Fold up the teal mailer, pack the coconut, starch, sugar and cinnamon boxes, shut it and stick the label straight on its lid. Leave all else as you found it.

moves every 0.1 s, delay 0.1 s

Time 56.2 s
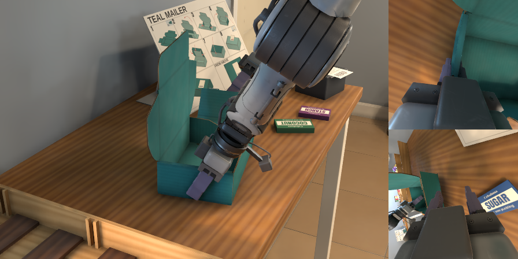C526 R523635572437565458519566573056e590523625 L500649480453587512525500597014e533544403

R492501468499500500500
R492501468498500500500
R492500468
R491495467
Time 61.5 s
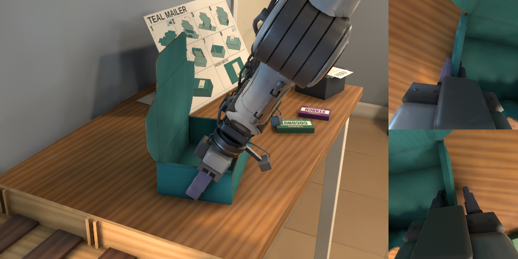C526 R515650538455589511525501597054e568544596 L499649481453587512525500597014e533544403

L500501499501500502540
L500502499501500502540
L501502499500500501538
hold
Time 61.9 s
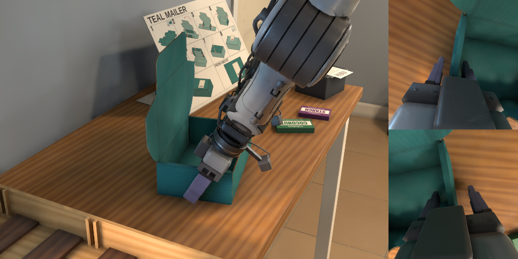C526 R515650538455589511525501597082e568544596 L499649481452587512525500597054e533544403

hold
hold
hold
R500507500e492500493 L501496499e496497500
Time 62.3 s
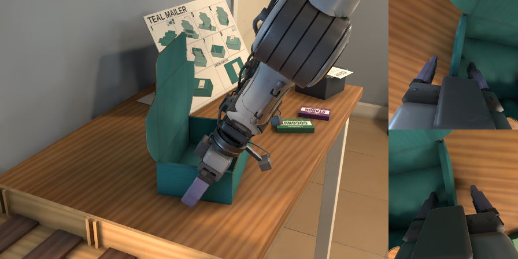C526 R515650538455589511525501597082e568544596 L499649481453587512525500597076e533544403

R500492500 L501481499e494492492
R500474500 L500465500e494487483
R499457500 L499455498e496484478
R503451504501499501500 L497456496501502501500
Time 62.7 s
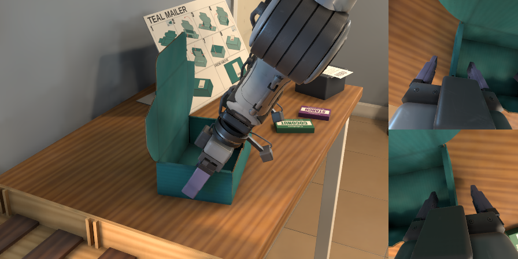C526 R515645538453588512525500597082e567542599 L500641480452587512525500597076e531541399

R516459510500498497500 L497468491502508502500
R530473516499496493500 L498481489503513502500
R540489521499495490500 L497489487503515502500
R546501525499494488500e530487523 L496492487504516502500
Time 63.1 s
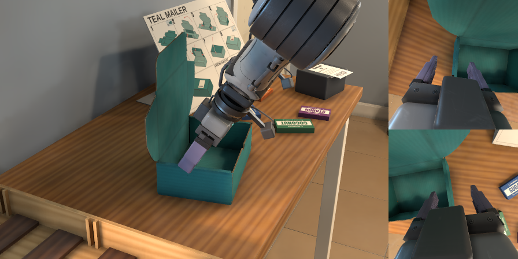C526 R524626543459591510521499598082e580534613 L498625476452585522538498592076e530530386

R549506526499493487500e525484521 L497495485504517502500
R548507526498493487500e522483518 L496496484504518502500
R548511525498494486500e519485515 L496496484504517502500
R548516524499494486500e516487512 L496496484505517502500
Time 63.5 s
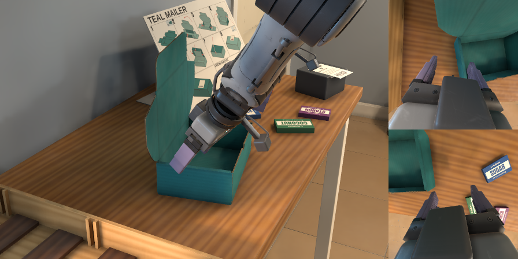C526 R543628553474596505512498599082e588529620 L497623470457582537559495581076e530523378

R547520522499494487500e513490509 L495495486505517503500
R543522520498494488500e510494505 L494495488504517503500
R536521517499495489500e507497503 L493495490504517502500
R526516512499496492500e504500501 L491494491504517502500
